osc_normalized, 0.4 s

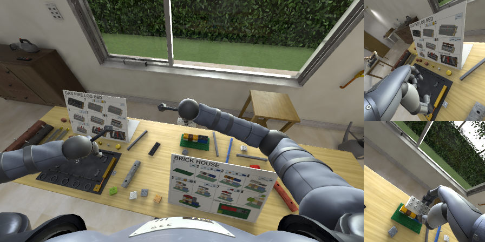R 530 -25 257, 0 0 -100, 99 -17 0, 25, tips 14 28 124, 22 68 125, 5 68 125, -10 43 56, -22 42 51. L 385 389 215, 0 0 -100, -65 -76 0, 26, tips 16 -18 106, 16 -76 108, 6 -44 74, -10 -40 66, -22 -39 59. Base. Head 0 52. Camera 126 0 767, 62 0 -78, 0 -100 0

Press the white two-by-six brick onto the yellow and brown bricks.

[0.164, -0.121, -0.554, -0.001, 0.003, -0.050, 0.79, 0.000, 0.000, 0.000, 0.000, 0.000, 0.000, 0.000, 0.000, 0.000, 0.000, 0.000, 0.000, 0.000, 0.000, 0.000, 0.000, 0.000, 0.000, 0.000, 0.000, 0.000, 0.44, 0.000, 0.000, 0.000, 0.000, 0.000, 0.000, 0.000, 0.000, 0.000, 0.000, 0.000, 0.000, 0.000, 0.000, 0.000, 0.000, 0.000, 0.000, 0.000, 0.000]
